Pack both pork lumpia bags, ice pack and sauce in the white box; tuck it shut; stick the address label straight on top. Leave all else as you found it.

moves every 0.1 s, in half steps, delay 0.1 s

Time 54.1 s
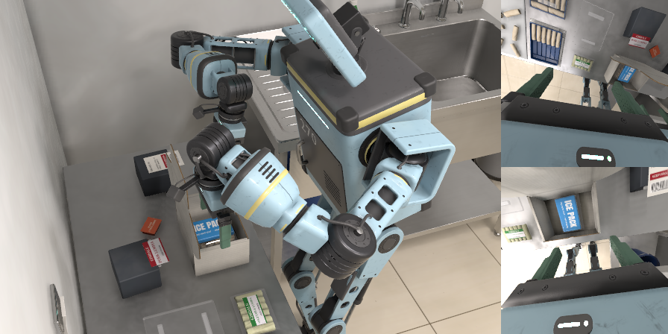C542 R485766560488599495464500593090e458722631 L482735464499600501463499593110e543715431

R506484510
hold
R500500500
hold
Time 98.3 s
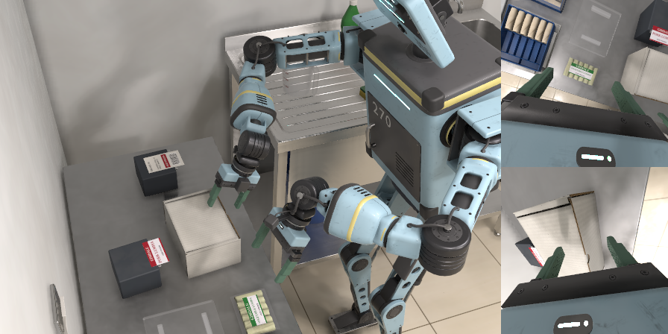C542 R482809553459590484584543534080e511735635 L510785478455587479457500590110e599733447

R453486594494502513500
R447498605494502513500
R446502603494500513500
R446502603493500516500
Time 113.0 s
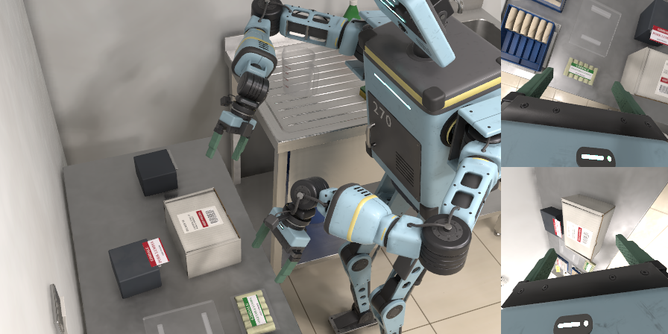C542 R482779570460582458556558559110e517720667 L510785479455587479457500590110e599733447

hold
hold
hold
hold
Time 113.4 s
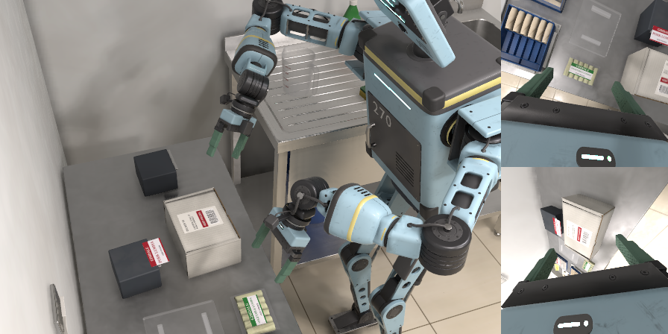C542 R482779570461582458556558559110e517720668 L510785478455587479457500590110e599733447

hold
hold
hold
hold
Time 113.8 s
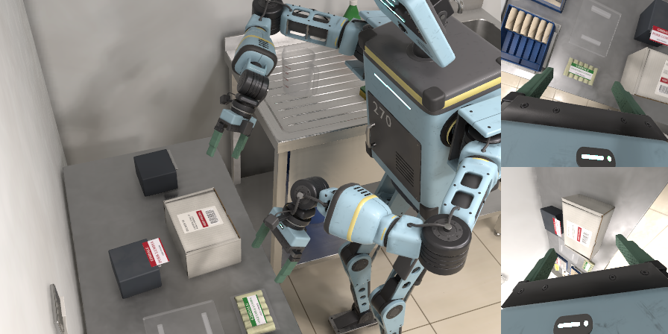C542 R482779570461582458556558559110e517720667 L510785478455587479457500590110e599733447

hold
hold
hold
hold
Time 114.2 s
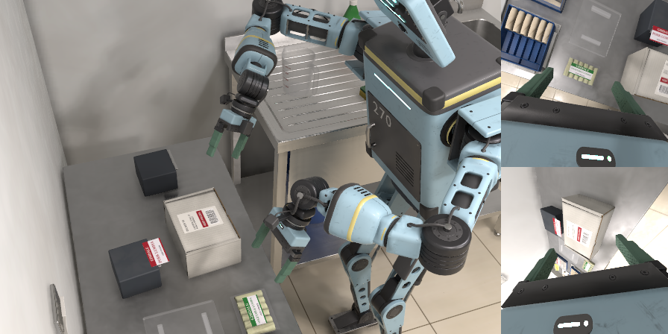C542 R482779570461582458556558559110e517720667 L510785478455587479457500590110e599733447

done
